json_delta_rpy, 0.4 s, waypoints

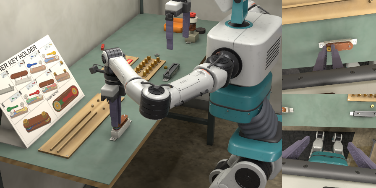R 304 27 266, 0 0 -100, 0 -100 0, 128. L 378 381 59, 1 0 -100, 16 -99 0, 15. Base. Camera -460 1591 963, 45 -75 -47, -86 -50 -3

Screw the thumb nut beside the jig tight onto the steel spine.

{"right": {"position": {"x": 0.5, "y": -0.2, "z": 0.0}}, "left": {"position": {"x": -0.2, "y": 0.1, "z": 0.2}, "rotation": {"roll": 0.0, "pitch": 0.0, "yaw": -0.1}, "grip": 0.19}, "base": {"forward": 0.1, "left": 0.0, "turn_left": 0.0}}
